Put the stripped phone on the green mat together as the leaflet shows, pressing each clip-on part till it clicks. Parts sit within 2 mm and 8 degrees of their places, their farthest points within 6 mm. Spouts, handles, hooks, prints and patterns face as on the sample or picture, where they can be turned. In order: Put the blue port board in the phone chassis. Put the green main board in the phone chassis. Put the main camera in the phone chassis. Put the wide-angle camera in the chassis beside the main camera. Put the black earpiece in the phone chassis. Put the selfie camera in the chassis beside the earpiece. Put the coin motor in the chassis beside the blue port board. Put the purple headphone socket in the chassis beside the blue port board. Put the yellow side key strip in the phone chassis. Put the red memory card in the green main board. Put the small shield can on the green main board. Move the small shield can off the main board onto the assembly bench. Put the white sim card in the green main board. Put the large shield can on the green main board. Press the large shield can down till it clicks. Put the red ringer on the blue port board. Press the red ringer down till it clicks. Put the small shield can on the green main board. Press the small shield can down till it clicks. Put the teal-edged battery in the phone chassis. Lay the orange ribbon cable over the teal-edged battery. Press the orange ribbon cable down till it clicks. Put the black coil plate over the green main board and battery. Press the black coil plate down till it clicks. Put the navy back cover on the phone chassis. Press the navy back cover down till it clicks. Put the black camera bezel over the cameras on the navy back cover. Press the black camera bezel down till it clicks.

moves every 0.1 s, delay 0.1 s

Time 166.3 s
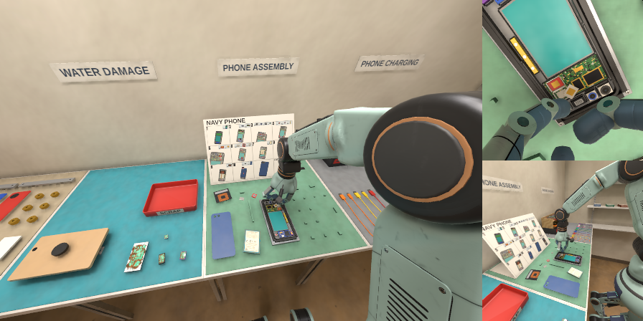C538 R540629349500600500444500583009t500500647i516509608m484510608e549518278

R497501500500529500500
R497501500500531500500
R497501500500532500500
R497501500500532500500
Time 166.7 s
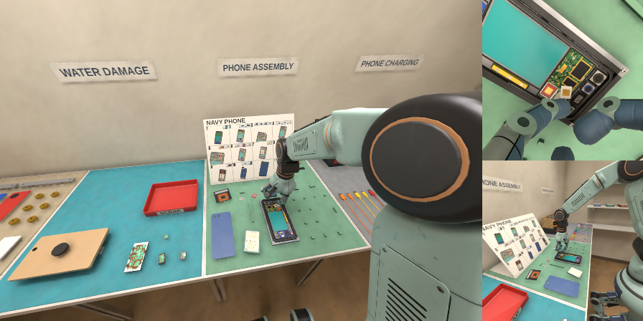C538 R539630349500600500487500599009t500500647i516510608m484510608e549518278

R497502500500533500500
R497502500500533500500
R497501500500533500500
R497501500500533500500
